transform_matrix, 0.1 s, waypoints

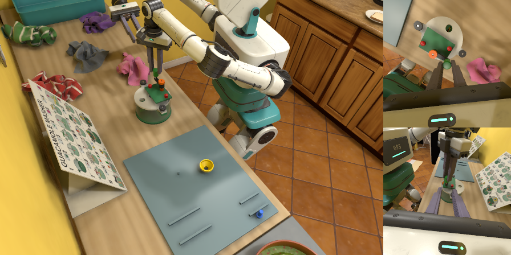R 462 -215 241, -14 89 -43, 99 16 0, 30. L 436 -53 183, 0 0 -100, 75 -66 0, 24. Base. Camera 696 851 893, -29 -59 -75, -92 39 6
right matrix: -0.068 0.988 -0.142 0.462 0.420 0.158 0.894 -0.215 0.905 0.002 -0.425 0.241; gripper: 0.030
left matrix: 0.658 0.753 0.003 0.436 0.753 -0.658 0.002 -0.053 0.004 0.000 -1.000 0.183; gripper: 0.024
base: 0.000 0.000 0.000

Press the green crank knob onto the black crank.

right matrix: -0.068 0.987 -0.147 0.462 0.422 0.162 0.892 -0.214 0.904 -0.001 -0.427 0.241
left matrix: 0.657 0.754 0.002 0.437 0.754 -0.657 0.000 -0.053 0.001 0.001 -1.000 0.170; gripper: 0.001
